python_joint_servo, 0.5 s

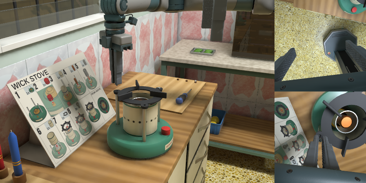R joints 88 12 -86 72 87 -92 -161, 695 -18 1081, 0 0 -100, -66 75 0, 10. L joints 122 55 -88 122 -59 103 -108, 436 274 1318, 0 0 -100, 0 -100 0, 128. Torso joints 824. Base. Camera 563 993 1455, 6 -92 -38, -100 -6 0
right.servo_j([1.542, 0.208, -1.509, 1.265, 1.526, -1.613, -2.812])
right.gripper.move(0.010)
left.servo_j([2.136, 0.955, -1.539, 2.136, -1.023, 1.799, -1.891])
left.gripper.move(0.128)
torso.move(0.824)
base.move(0.000, 0.000, 0.000)

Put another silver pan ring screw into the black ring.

right.servo_j([1.529, 0.210, -1.513, 1.270, 1.513, -1.601, -2.809])
right.gripper.move(0.007)
left.servo_j([2.135, 0.957, -1.540, 2.136, -1.024, 1.800, -1.893])
